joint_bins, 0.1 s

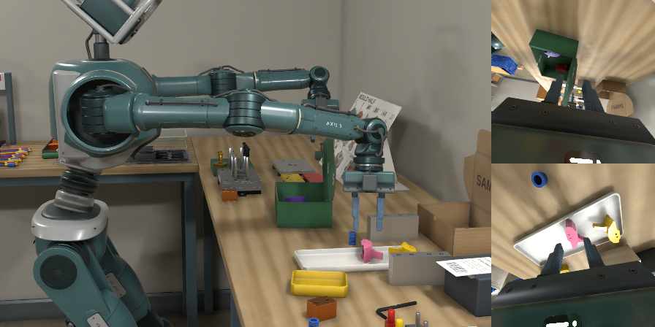R joints 93 19 -113 39 98 -85 122, 626 -289 930, -5 -22 -97, 98 -21 0, 40. L joints 91 22 -84 19 124 -98 -95, 629 229 1036, -7 -63 -77, 100 -10 -1, 36. Torso joints 407. Base. Camera 207 -1697 1386, 10 97 -21, 99 -10 0

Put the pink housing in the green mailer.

123 127 129 125 126 132 127 92 128 128 128 129 128 128 128 84 128 128 128 128
